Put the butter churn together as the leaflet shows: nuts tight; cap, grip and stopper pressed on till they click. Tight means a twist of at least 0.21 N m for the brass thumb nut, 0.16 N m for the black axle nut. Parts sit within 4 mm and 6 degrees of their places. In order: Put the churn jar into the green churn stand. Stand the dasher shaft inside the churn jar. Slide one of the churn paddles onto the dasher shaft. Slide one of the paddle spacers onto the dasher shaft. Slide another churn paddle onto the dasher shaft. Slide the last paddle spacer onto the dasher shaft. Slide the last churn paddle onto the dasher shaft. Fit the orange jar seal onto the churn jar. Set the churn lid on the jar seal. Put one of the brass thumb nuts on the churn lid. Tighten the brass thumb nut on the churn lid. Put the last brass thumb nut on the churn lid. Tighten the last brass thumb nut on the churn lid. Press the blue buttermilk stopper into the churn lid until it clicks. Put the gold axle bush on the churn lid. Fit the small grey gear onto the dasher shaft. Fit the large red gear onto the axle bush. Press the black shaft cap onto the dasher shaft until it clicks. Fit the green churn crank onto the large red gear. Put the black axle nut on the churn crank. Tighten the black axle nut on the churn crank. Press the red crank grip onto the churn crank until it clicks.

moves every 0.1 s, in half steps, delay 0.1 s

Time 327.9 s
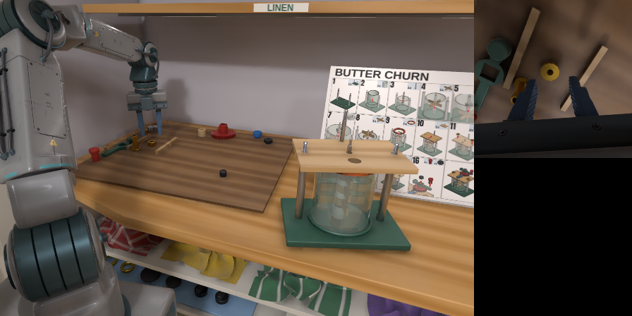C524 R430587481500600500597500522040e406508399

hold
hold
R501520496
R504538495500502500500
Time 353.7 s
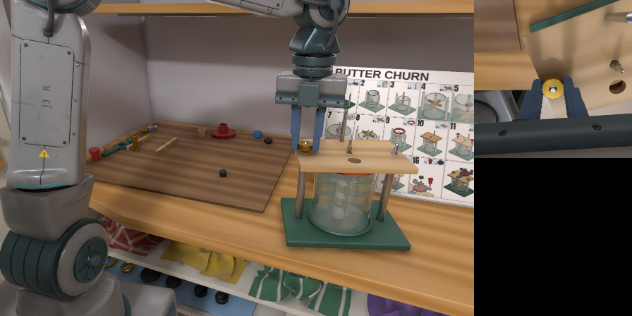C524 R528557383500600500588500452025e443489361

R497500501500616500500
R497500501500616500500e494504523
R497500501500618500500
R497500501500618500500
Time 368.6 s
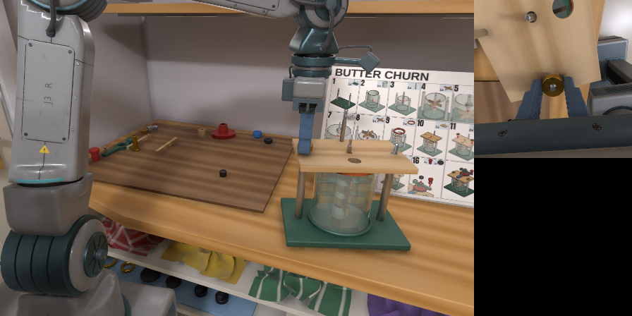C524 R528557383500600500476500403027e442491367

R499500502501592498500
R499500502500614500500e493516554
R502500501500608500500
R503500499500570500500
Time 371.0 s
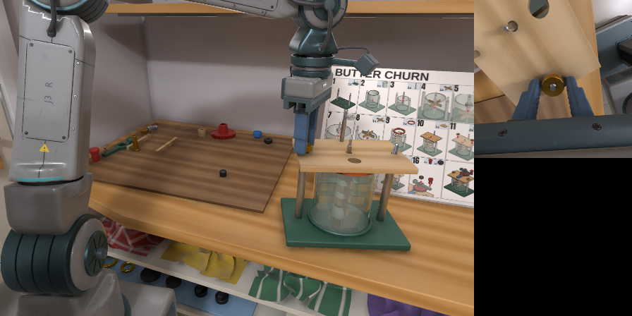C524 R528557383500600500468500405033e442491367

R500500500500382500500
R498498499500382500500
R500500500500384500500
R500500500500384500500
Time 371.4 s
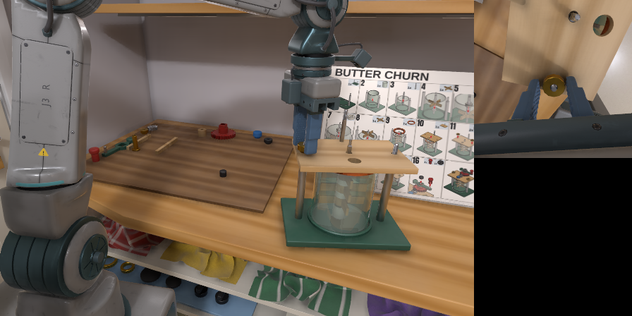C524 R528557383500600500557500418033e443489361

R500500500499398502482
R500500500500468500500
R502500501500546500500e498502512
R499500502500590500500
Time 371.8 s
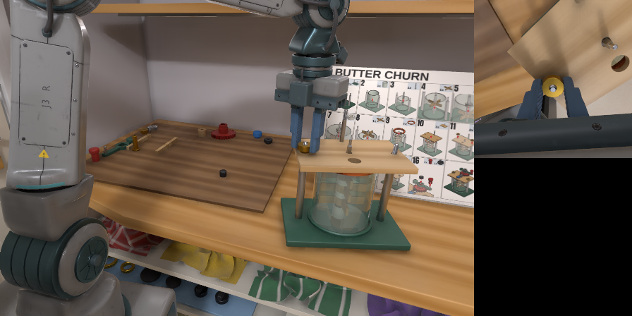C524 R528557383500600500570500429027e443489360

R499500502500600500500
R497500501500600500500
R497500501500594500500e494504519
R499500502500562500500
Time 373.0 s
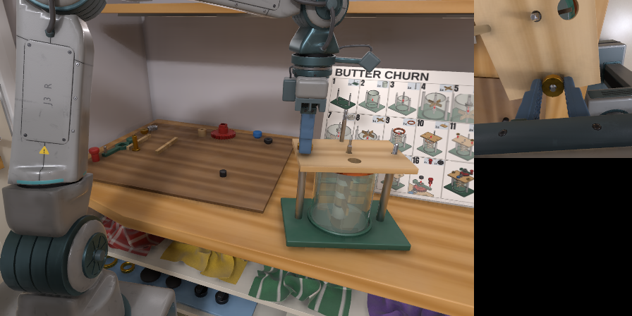C524 R528557383500600500475500403027e442491366

R499500502501540498500
R499500502501540498500
R500500500500540500500
R502500501500540500500e498506527
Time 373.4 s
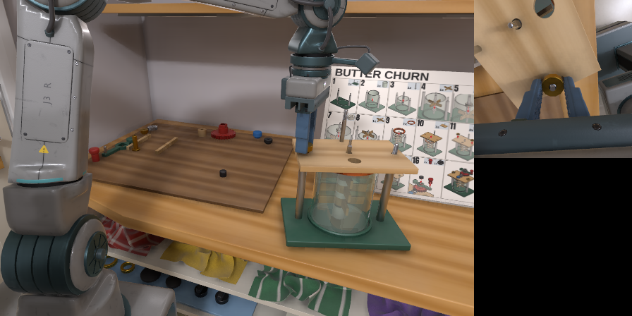C524 R528557383500600500445500416026e441491368

R502500501500538500500
R500500500500538500500
R499500502500536500500
R500500500500526500500
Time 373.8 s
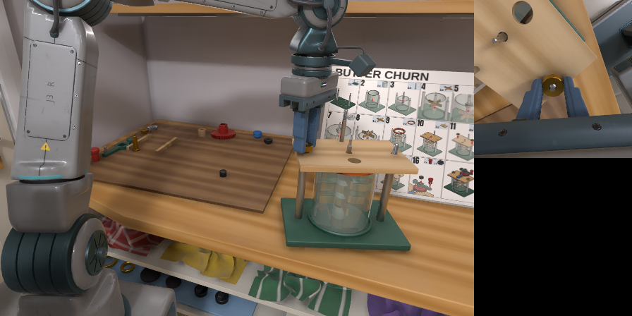C524 R528557383500600500428500431026e441492373

hold
R503500499500504500500
hold
hold
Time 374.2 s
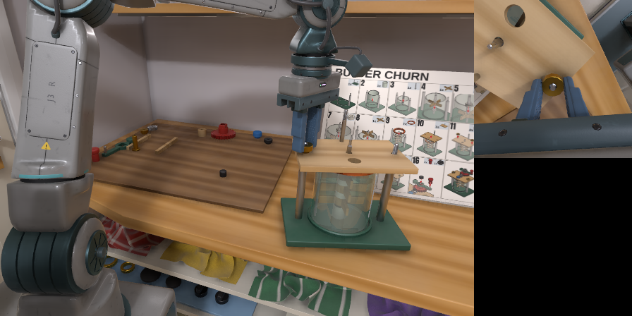C524 R528557383500600500425500434026e441492374

R500500500500502500515
R500500500500502500508
hold
hold
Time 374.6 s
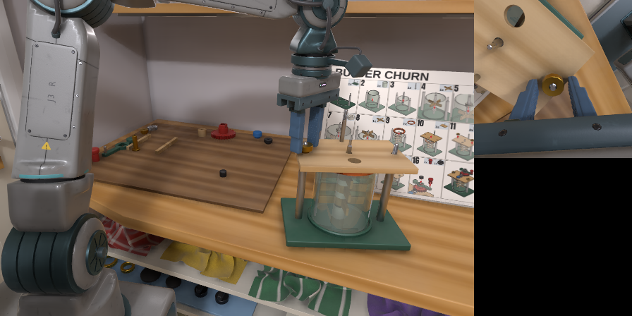C524 R528557383500600500424500434034e441492374

R500496500
R500474500500498500500
R494450504500492500506
R471442524500480500500
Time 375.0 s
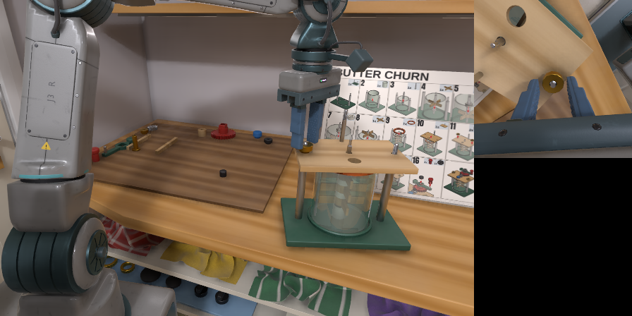C524 R527551384500600500427500432040e440492372

R446450548500470500500
R435472557500468500500
R441494552500472500500e488484416
R443508551499474502500e527486378
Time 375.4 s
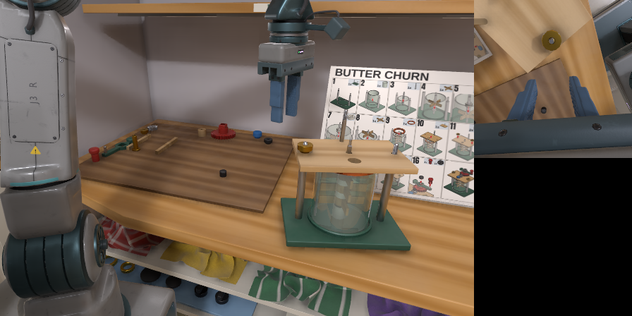C524 R516546394500600500441500419040e435488359

R436518559500470500500
R428528567500464500500
R423534574500462500500
R423540576500462500500
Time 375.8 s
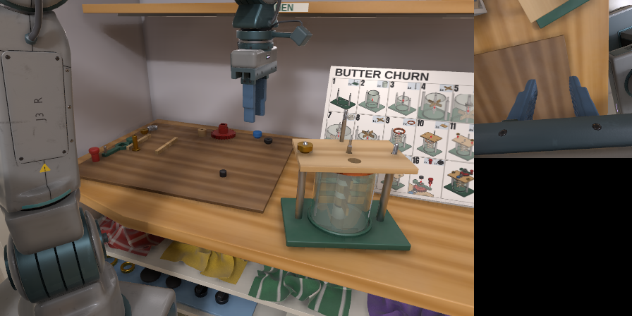C524 R502551407501600499462499408040e442488342

R426544573502462501500
R429548569502462501500
R428550571499462502500
R430550572500462500500
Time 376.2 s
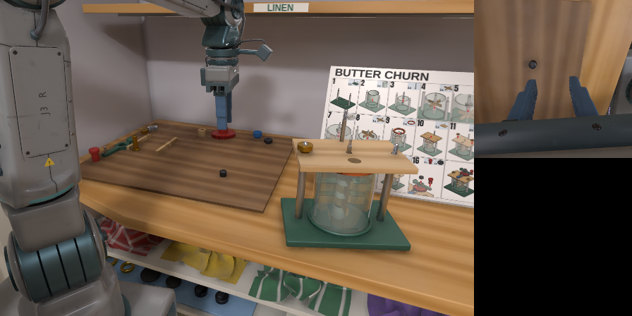C524 R486561421500600499488499401040e437487350

R430548574502462501500
R433548571502462501500e443512572
R433548575500462500500e443516576
R433546577500460500500e451520572
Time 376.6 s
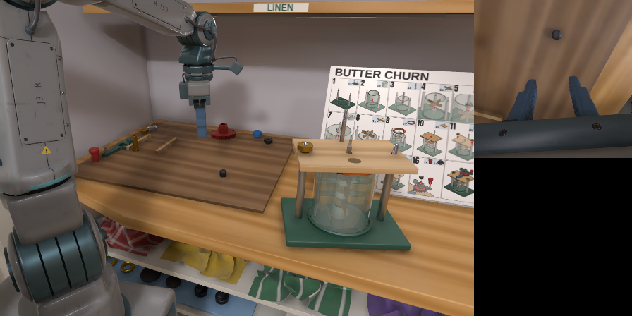C524 R472571436501600499516499401040e425490365

R435544578502462501500
R434542579502462501500
R431538581500462500500
R433534583500462500500
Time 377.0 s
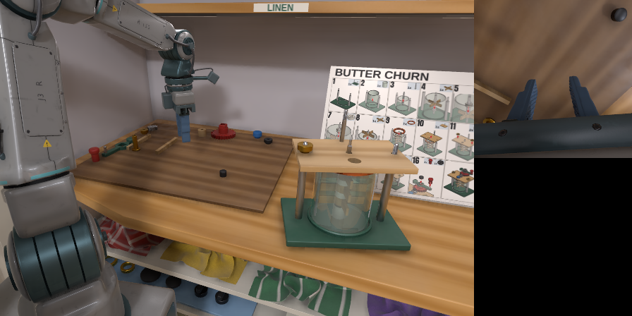C524 R456581455501600499545499411040e418495379

R434528586500462500500
R434524586502462501500
R433520588502462501500
R433518588502462501500
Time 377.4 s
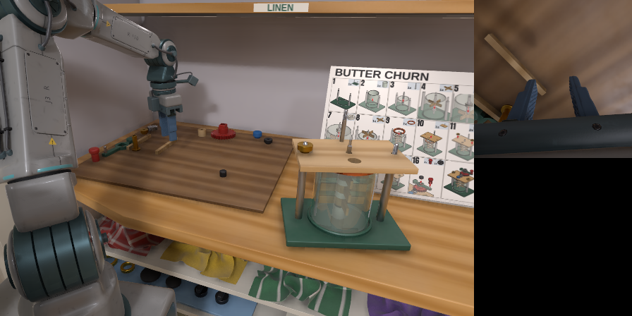C524 R443585472501600500568499426040e412502392

R435512590500462500500e479548565
R437508591500462500500e481552563
R436504593500462500500e488556563
R437502591502462501500e494558563
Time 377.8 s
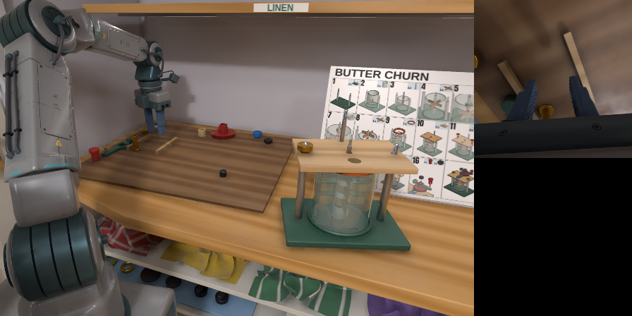C524 R431587489501600500583499445040e409513405

R440500588502464501500
R444498581500466500500
R456500563500474500500
R469500544502482501500
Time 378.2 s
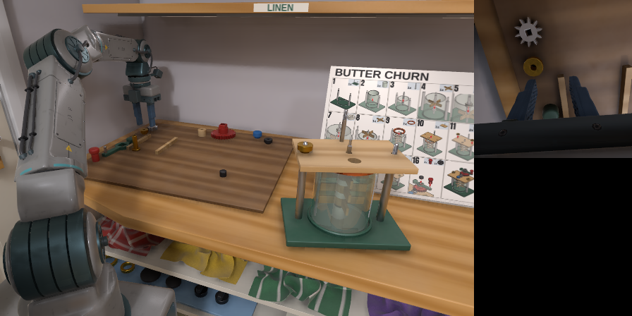C524 R420587505501600499594499466040e409526418

R484500522502490501500
hold
R500500500
hold
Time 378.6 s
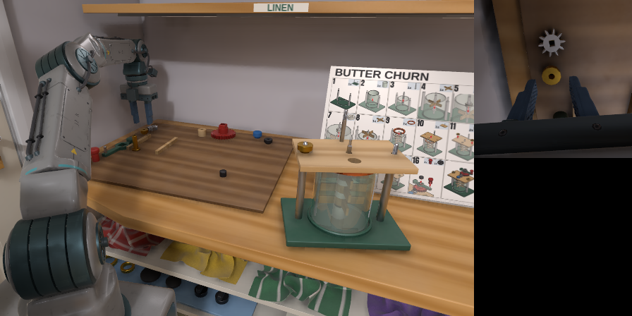C524 R418587508501600500595499470040e410529420

hold
hold
R499520502499500502500
R497540503
R499544504
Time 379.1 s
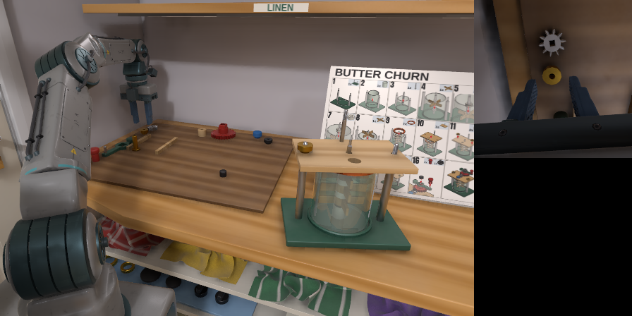C524 R417589508500600500595500470040e410530420

R497530501
R501516498
hold
hold
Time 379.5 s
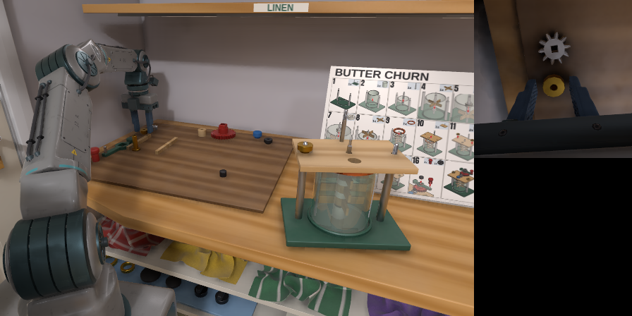C524 R417595508500600500595500470040e409530421

R500498500500500500460
hold
hold
hold
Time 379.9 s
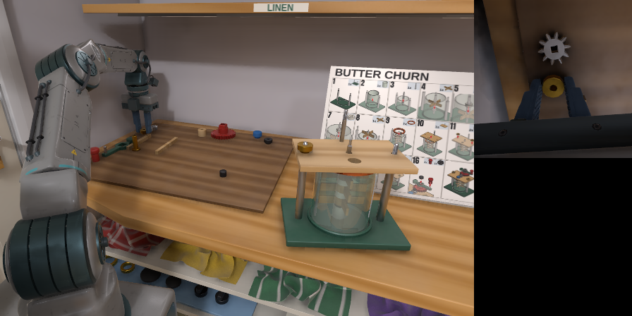C524 R417595508500600500595500470027e409531421

R500496500
R500484500
R500472500
R500468500
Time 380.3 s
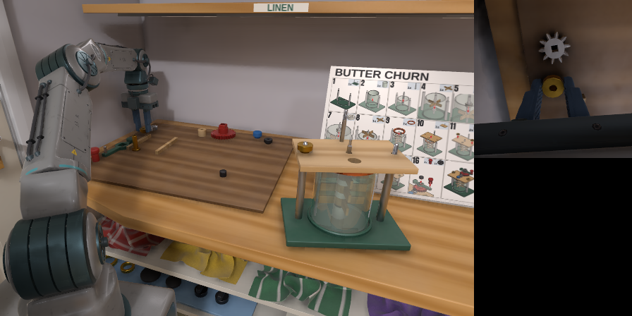C524 R417592508500600500595500470027e410530421

R500472500
R502482501
hold
hold
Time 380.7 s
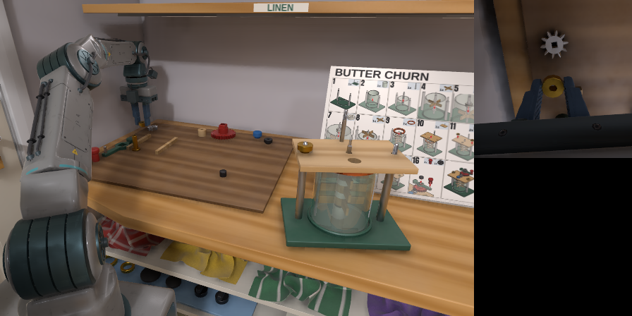C524 R417589508500600500595500470027e411530421

hold
R516498478500496500500
R535496452500490500500
R553490427500486500500
R563490416500484500500e505426434
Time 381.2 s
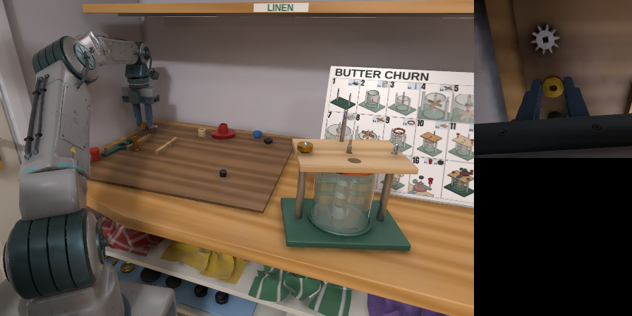C524 R423588500500600500597500475027e411520413

R570490409500484500500
R570488409498484499500
R572486410498482499500
R572486410498482499500
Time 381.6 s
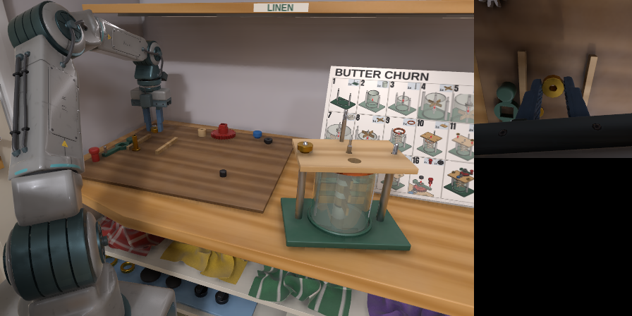C524 R438586482500600500599500487027e415507399

R570484409500484500500
R570482409498484499500
R569480411498484499500
R571478412498482499500
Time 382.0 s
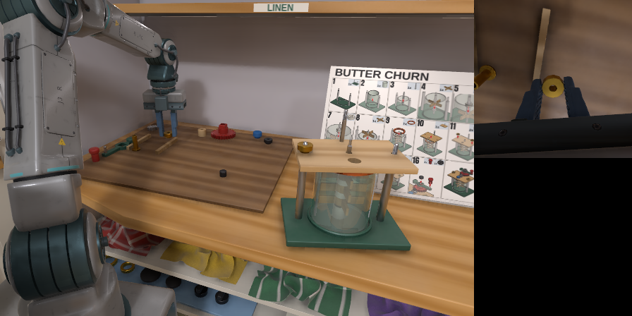C524 R450583465500600500600500498027e422497385

R571476412500482500500
R571476412500484500500
R570474414498484499500
R570472414498484499500
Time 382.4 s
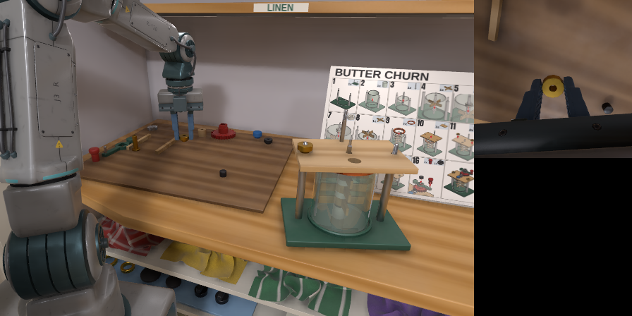C524 R465578447500600501600500510027e430491370

R572470416498484499500
R574468417498484499500
R573464419497482501500
R570462420500482500500
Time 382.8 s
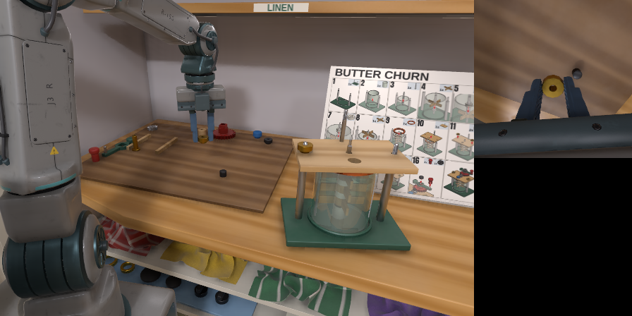C524 R480572430500600500598500522027e435488358

R572462421500484500500
R574460421500484500500
R577458424498484499500
R577456426498484499500
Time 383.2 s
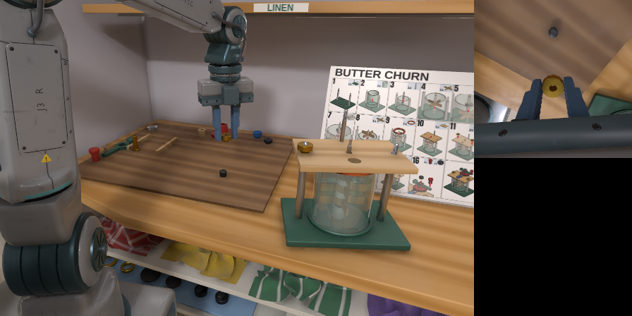C524 R497562412500600500594500535027e437488349

R576456428498484499500
R579456431500482500500
R582454436500482500500
R583454439498484499500
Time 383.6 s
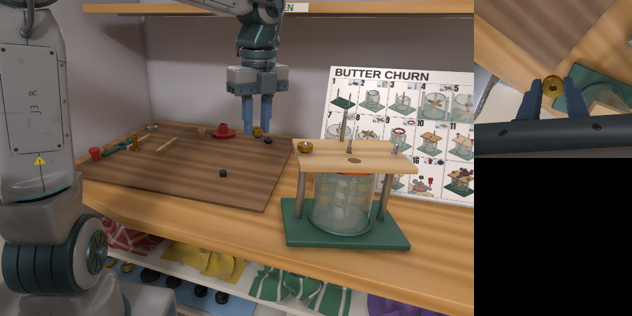C524 R511554399499600501589500545027e439488352

R588456445498484499500e523512573
R593458448500484500500e537518586
R598464456500482500500e560528587
R603472462498482499500e581536573
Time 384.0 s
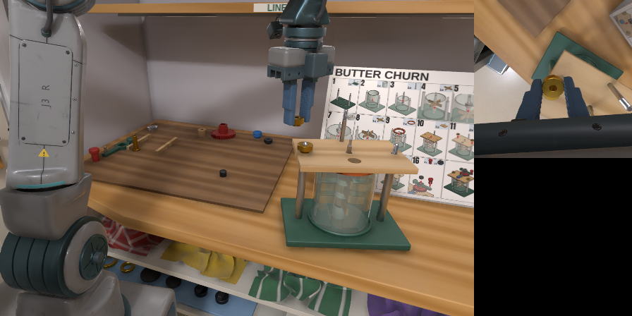C524 R530545388499600500583500555027e447491368

R608486472499482497500e598546561
R609502483501484498500
R606520492500484500500
R595532498500484500500
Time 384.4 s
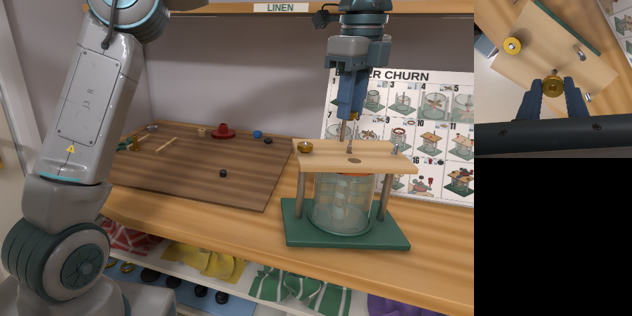C524 R554544383499600500575501566027e469502378

R573532503501488498500
R549526505501492498500
R522514503
R508506501
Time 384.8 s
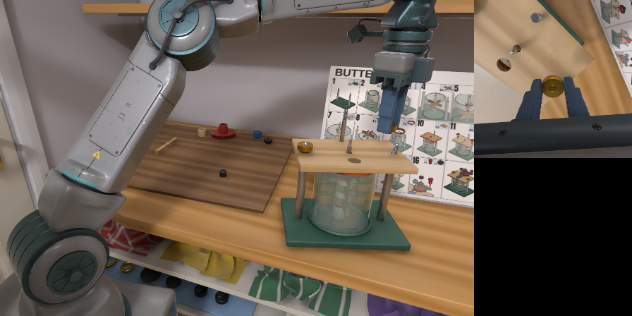C524 R566550383499600500570501571027e480509379

hold
hold
hold
hold
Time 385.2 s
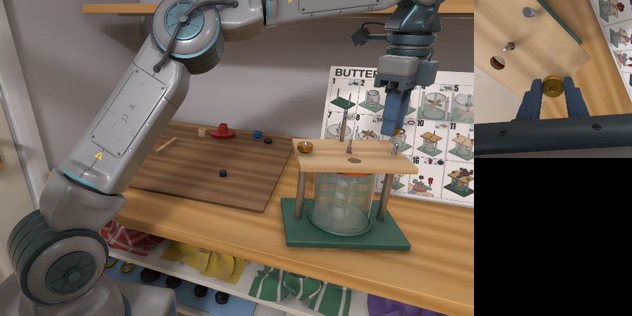C524 R566550383500600500571500571027e480509379

R507504492
R514508483
R514512483
R507514492
R500518500
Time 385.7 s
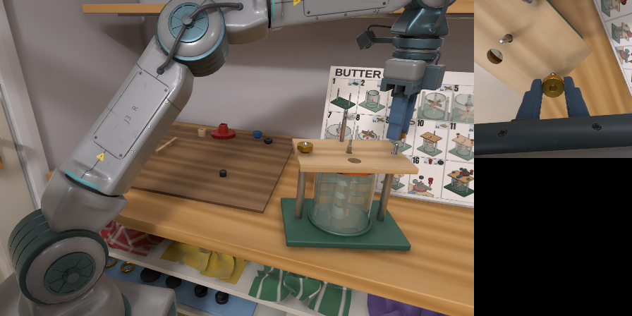C524 R568552381500600500571500571027e482510378

R499518502
R500518500
R500518500
R500512500
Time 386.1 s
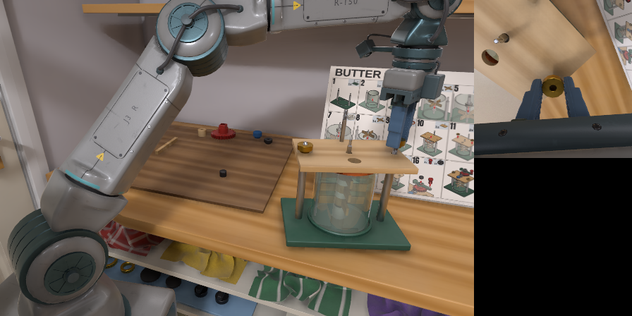C524 R568556381500600500571500571027e481510379

hold
hold
R499500502501546498500e499506516
R499502502501592498500
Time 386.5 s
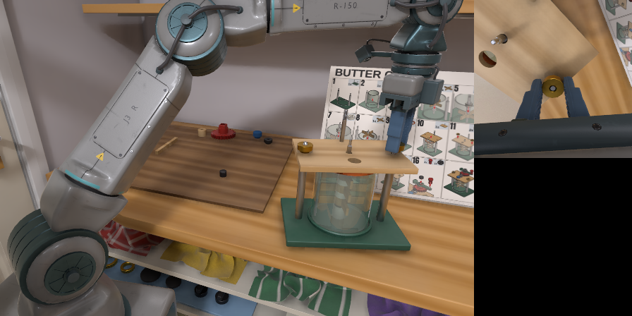C524 R568557381500600500572500569027e481510380

R499502502501614498500
R499500502501614498500
R499500502501614498500e504516527
R499500502501616498500
